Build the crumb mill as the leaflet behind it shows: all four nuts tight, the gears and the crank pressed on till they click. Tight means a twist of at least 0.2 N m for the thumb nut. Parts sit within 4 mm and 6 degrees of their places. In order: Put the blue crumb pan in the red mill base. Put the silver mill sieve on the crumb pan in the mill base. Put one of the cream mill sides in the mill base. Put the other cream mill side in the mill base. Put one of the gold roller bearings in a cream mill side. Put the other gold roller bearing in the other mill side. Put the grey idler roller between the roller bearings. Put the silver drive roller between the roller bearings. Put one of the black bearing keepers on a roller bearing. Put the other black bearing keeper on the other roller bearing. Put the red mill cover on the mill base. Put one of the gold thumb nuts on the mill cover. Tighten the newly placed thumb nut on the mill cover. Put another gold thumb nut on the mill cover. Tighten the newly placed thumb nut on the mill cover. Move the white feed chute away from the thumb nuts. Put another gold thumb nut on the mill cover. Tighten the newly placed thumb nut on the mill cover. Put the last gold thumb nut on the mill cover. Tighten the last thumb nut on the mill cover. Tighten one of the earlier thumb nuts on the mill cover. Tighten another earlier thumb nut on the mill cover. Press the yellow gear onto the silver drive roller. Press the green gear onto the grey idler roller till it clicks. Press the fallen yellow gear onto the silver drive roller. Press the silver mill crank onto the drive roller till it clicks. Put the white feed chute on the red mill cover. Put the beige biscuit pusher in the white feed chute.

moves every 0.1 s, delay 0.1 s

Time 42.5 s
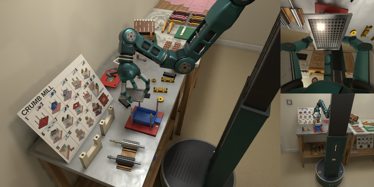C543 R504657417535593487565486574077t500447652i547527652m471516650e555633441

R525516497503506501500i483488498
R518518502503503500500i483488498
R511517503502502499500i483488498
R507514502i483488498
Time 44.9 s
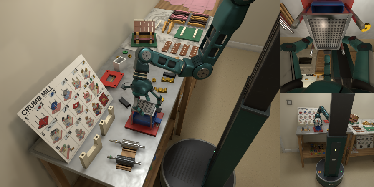C543 R514678417535593488572481567077t500447652i547527652m471516650e570638441

R500519500i483487497
R500516500i483487498
R500512500i483487498
R500507500i483487497
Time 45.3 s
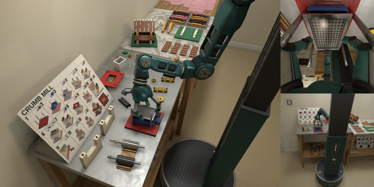C543 R514685417535593488572481567077t500447652i547527652m471516650e571638442

Ri483487497
Ri483487497
Ri483487498
Ri483487498
Ri483487497
Ri483487497
Ri483487497
Ri483487497
R500502501i483487498
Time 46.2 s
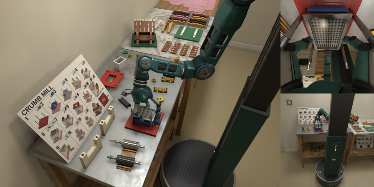C543 R514686417535593488572482567077t500447652i547527652m471516650e572638442

R500504501i484487498
R500505501500501500500i484487497
R500505500i483487497
R500504500i483487497
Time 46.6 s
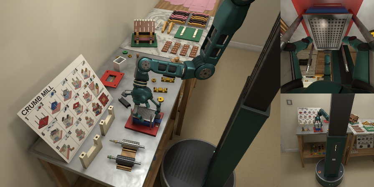C543 R514688417535593488572481567077t500447652i547527652m471516650e572638442

Ri484487498
Ri484487498
Ri484487498
Ri484487497
Ri484486497
Ri484486497
Ri484486498
Ri484486498
R501499500i484486498
R502499500i484486497
R501500499500499500500i484486497
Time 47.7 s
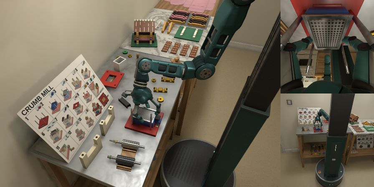C543 R514688417535593488572482567077t500447652i547527652m471516650e573639442

Ri484486497
R499500500500500498500i484486497
R499500501499500497500i484486497
R499500501499500496500i484486498
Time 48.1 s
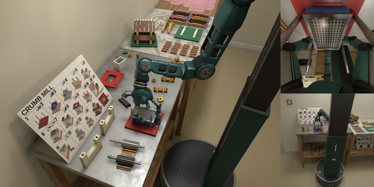C543 R514688417537592488571480567077t500447652i547527652m471516650e571638442

R499500500499500496500i484486498
Ri484486497
Ri484486497
Ri484486497
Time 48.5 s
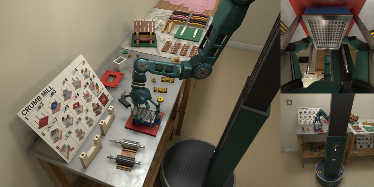C543 R514688417540591487570478568077t500447652i547527652m471516650e569638442

Ri484486497
Ri484486497
Ri484486497
Ri484486497
Ri484486497
Ri484486497
R500501501i484486497
R500502501i484486497
R500502500i484486497
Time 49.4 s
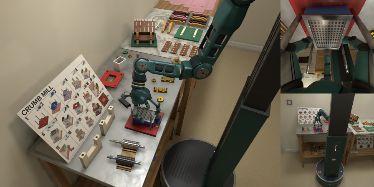C543 R514689417540591487570478568077t500447652i547527652m471516650e569638442

Ri484486498
Ri484486498
Ri484486497
Ri484486497
Ri484485497
Rt500510499i488489498
Rt500503500i496496500
Rt500499500i501500500
Rt500499500m499501500
Rt500498500i501501500m498501500
Rt500498500i502501500m497502500
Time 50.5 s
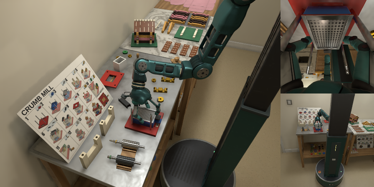C543 R514689417540591487571478568081t500445652i549528652m471517650e569638442

Rt500495500i505503500m493504501
Rt500491500i507504500m484509502
Rt500494500i505503500m481511502
Rt500499500i501500500
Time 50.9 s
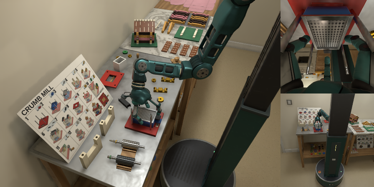C543 R514689417540591487570478568101t500437652i555532652m457525652e569638442

Rt500503500i498499500m492505500
Rt500503500i497498500
hold
hold
R500489500
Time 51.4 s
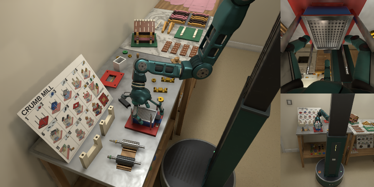C543 R514689417540591487570478568103t500440652i552530652m449530652e569638442

R500477500
R500467500
R500461500t500502500i497498500m503498500
R499457499500499500500t500508500i492496500m508495500
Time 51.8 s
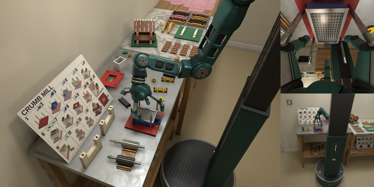C543 R514676417540591487571479568102t500440652i552530652m449529652e567637441

R498457498500497501500t500511500i489494500m511494500
R496469496500493502500t500510500i489494500m511494500
R493484494500488504500t500507500i489494500m511494500
R491494494501485505500t500509500i490494500m510494500
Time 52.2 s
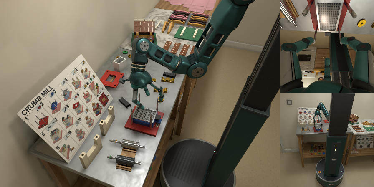C543 R513663416538592490566481573078t500451652i541524652m460523652e561636440

R491498494502483505500t500512500i490494500m510494500
R490499494502483506500t500512500i496498500m504498500
R490501495502483506500t500505500i496498500m503498500
R489502496502483506500
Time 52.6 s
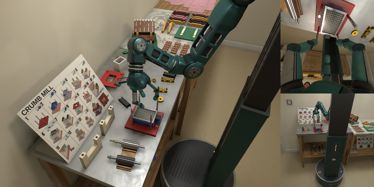C543 R508662414529596503545484588055t500465652i531518652m470518652e557634438

R488503496502483506500t500503499i493496499m506496499
R487503496502483506500t500502500i499499500m501499500
R487503496503483507500t500504499i496498499m504498499
R487504497503483507500t500500501i502501501m498501501
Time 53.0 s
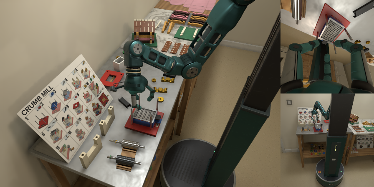C543 R503663412520597511525484596048t500467652i527516652m473516652e554632435

R486504497503483506500
R485504497503483506500
R485504497503483507500
R485504497503483507500
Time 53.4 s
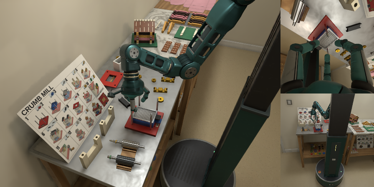C543 R496665411506598520501480598050t500466653i529517653m472516653e551631433

R485504497503483506500
R485503498504483506500
R485503498504483506500
R484503498503483506500
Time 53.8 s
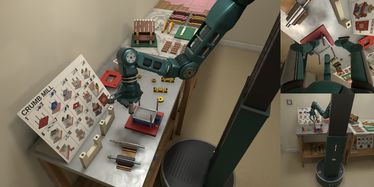C543 R489667410491597525478474594050t500466653i529517653m471517653e549629431

R484503497503483506500
R485503498504483506500
R485503498504483506500
R485502497504483505500
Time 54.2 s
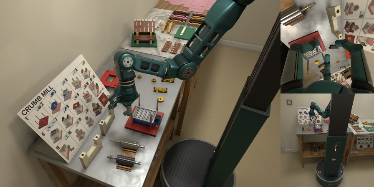C543 R482668409476594525457466584050t500466653i529517653m471517653e547628429

R485502498505483505500
R486502498505483505500
R487502498504483504500
R487501498504483504500
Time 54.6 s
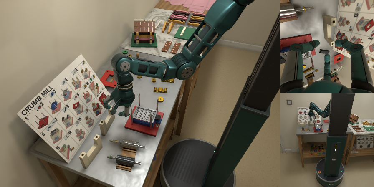C543 R475669408463590524440457568050t500466653i529517653m471517653e545627428

R487501498505483504500
R488501497505483504500
R488501497505483503500
R488501498505483503500
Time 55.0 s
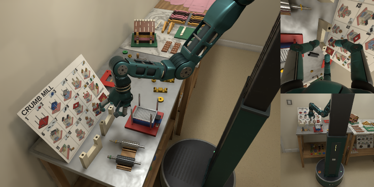C543 R469669406452586519428450547050t500466653i529517653m471517653e544626426

R489501498505482503500
R490501498505482502500
R491500498505483502500
R492500498506483502500
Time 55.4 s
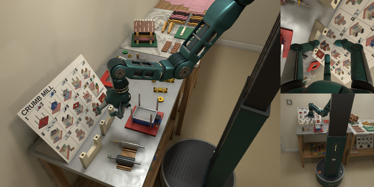C543 R464670405445583510420444519050t500466653i529517653m471517653e542624426

R492500498506483501500
R492500498506483501500
R493500498505482501500
R495501498505482500500
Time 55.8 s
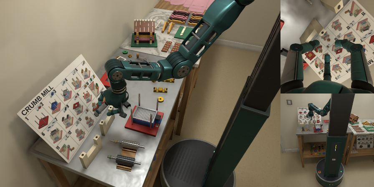C543 R460670404441581502419442492050t500466653i529517653m471517653e541623425

R495500499506483500500
R495500500506483499500
R496500499506483499500
R497500500506483499500
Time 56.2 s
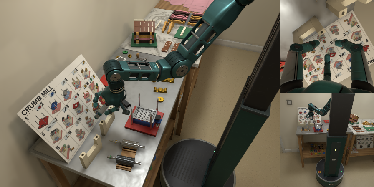C543 R458670403443582493424444467050t500466653i529517653m471517653e539622424

R498500500506484499500
R499500500504490499500
hold
hold
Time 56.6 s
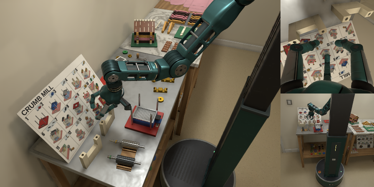C543 R458670403445583489430448452050t500466653i529517653m471517653e538621424

R500499501502493499500
R499499501505486498500
R499500502506483497500
R500500501506483497500
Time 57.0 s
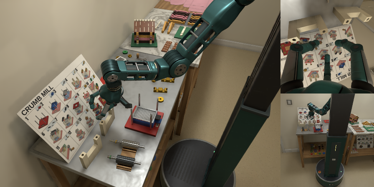C543 R458670403449585486436451440050t500466653i529517653m471517653e537620424

R500499502506483497500
R501499502507483497500
R501499503507484496500
R501499503507484496500
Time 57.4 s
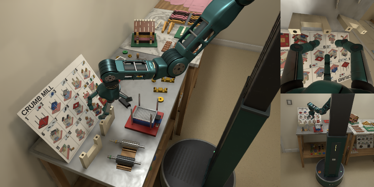C543 R458670404457589482452461421050t500466653i529517653m471517653e535619423

R501498504507484496500
R503498505507484495500
R503498505506484495500
R502498505506484495500
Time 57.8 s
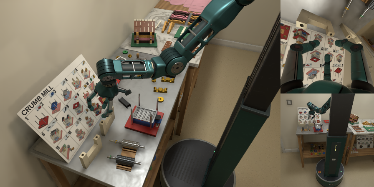C543 R459669406470594482474474407050t500466653i529517653m471517653e534617423

R502497505507484495500
R502497505507484494500
R502498505507484494500
R501499506507484495500
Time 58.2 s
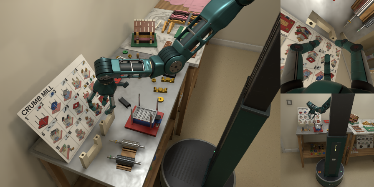C543 R460668408480597485493483402050t500466653i529517653m471517653e532615422

R501500506507484495500
R501503505506485495500
R500510503505487495500
R499516502504490496500
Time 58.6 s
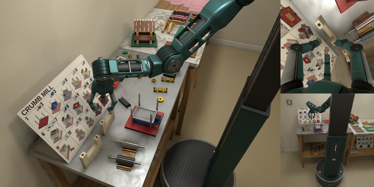C543 R461669411491599491515493401050t500466653i529517653m471517653e530613421

R499512501503495498500
R500504501501498500500
hold
hold
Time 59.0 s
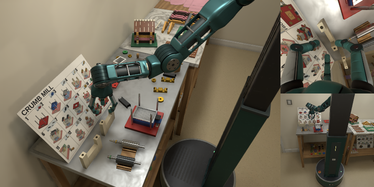C543 R461673411494600494523495403050t500466653i529517653m471517653e530613421

R501501500
R500506500e500505500
R500513500e500513500
R500519500e500519500
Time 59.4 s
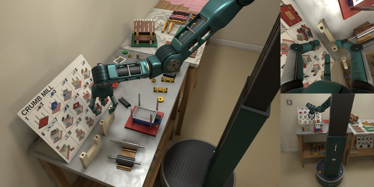C543 R461675411494600494522495403050t500466653i529517653m471517653e530616421

R500521500e500520500
R500517500e499519500
R499509500e499512500
hold
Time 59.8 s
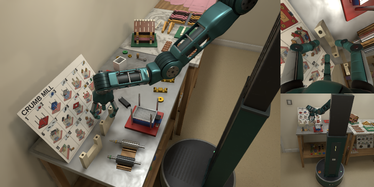C543 R461684411494600494522495403050t500466653i529517653m471517653e530623421

hold
R501500500
hold
hold
hold
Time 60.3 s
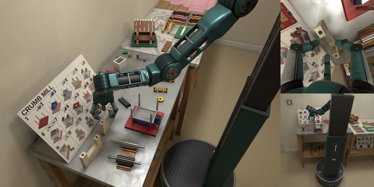C543 R461683411494600494522495403050t500466653i529517653m471517653e530623421

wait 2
R500508500
R500516500500501500500
R499518500
R499517500
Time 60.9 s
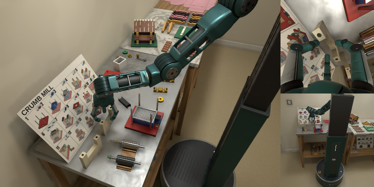C543 R461689411494600494521495402050t500466653i529517653m471517653e529622421

R500514501
R500510500
R500505500
hold
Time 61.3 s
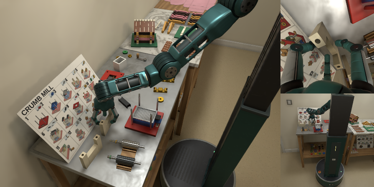C543 R461693411494600494521495402050t500466653i529517653m471517653e528621420

hold
Rt500504500i497498500m503498500
Rt500506500i495497500m505497500
Rt500506500i495497500
Rt500506500i495497500m505497500
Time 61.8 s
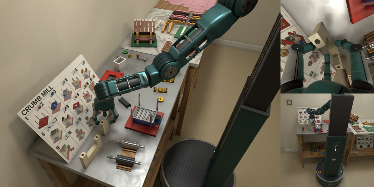C543 R461693411494600494521495402042t500471653i526515653m475515653e528621420

Rt500506500i495497500m505497500
Rt500506500i495497500m505497500
Rt500506500i499499500m505497500
Rt500506499i500500499m505497499
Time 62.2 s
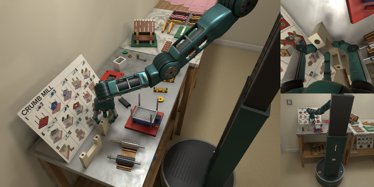C543 R461693411494600494521495402030t500478653i521512653m480511653e528621420

Rt500506499m505497499
Rt500506500m505497500
hold
Rt500505500m504498500
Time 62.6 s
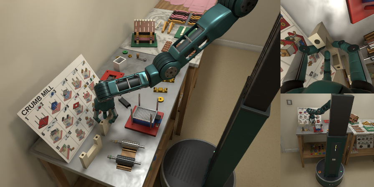C543 R461693411494600494521495402021t500486653i523513653m486508652e528621420

Rt500500499m505497500
hold
Rt500499500m505497500
Rm505497499
